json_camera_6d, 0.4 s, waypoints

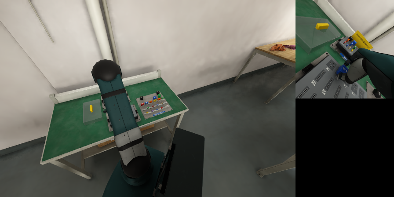R -274 97 942, 2 68 73, -45 -65 62, 10, tips 15 30 124, 16 66 125, 6 45 63. Base. Head -68 46. Camera 1619, 0 -70 -72
{"arm": {"position": [-0.274, 0.097, 0.942], "rotation": [-0.895, 0.336, -0.294, -0.446, -0.646, 0.619], "gripper": 0.010, "thumb": [0.015, 0.030, 0.124], "index": [0.016, 0.066, 0.125], "middle": [0.006, 0.045, 0.063]}, "base": [0.000, 0.000, 0.000], "head": [-1.184, 0.804]}

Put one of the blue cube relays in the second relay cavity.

{"arm": {"position": [-0.273, 0.106, 0.951], "rotation": [-0.894, 0.337, -0.296, -0.448, -0.641, 0.624], "gripper": 0.000, "thumb": [0.019, 0.066, 0.107], "index": [0.022, 0.030, 0.108], "middle": [0.006, 0.045, 0.063]}, "base": [0.000, 0.000, 0.000], "head": [-1.182, 0.804]}
